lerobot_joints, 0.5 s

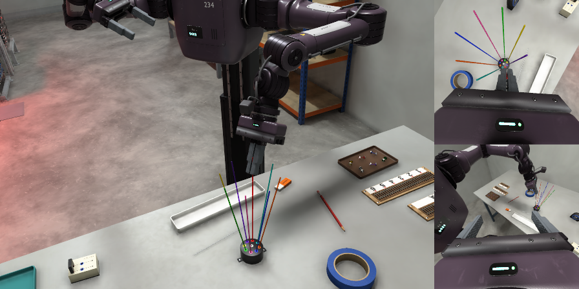R joints 82 53 -46 114 -68 45 -106, 393 -34 498, -18 86 -48, 98 20 -2, 110. L joints 90 81 -89 109 -63 -14 103, 539 386 237, 51 0 -86, -18 -98 -11, 2. Torso joints 834. Camera 1180 724 793, -69 -47 -55, -52 85 -7
{"right_j1.pos": 81.6, "right_j2.pos": 53.4, "right_j3.pos": -46.4, "right_j4.pos": 114.1, "right_j5.pos": -67.7, "right_j6.pos": 44.6, "right_j7.pos": -105.6, "right_grip.pos": 100, "left_j1.pos": 89.6, "left_j2.pos": 80.8, "left_j3.pos": -89.4, "left_j4.pos": 109.1, "left_j5.pos": -62.7, "left_j6.pos": -14.3, "left_j7.pos": 103.0, "left_grip.pos": 2, "t1.pos": 834.0}

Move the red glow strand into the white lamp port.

{"right_j1.pos": 81.6, "right_j2.pos": 53.5, "right_j3.pos": -46.3, "right_j4.pos": 114.2, "right_j5.pos": -67.7, "right_j6.pos": 44.6, "right_j7.pos": -105.5, "right_grip.pos": 100, "left_j1.pos": 91.0, "left_j2.pos": 81.1, "left_j3.pos": -87.8, "left_j4.pos": 110.1, "left_j5.pos": -65.7, "left_j6.pos": -13.3, "left_j7.pos": 104.2, "left_grip.pos": 0, "t1.pos": 834.1}
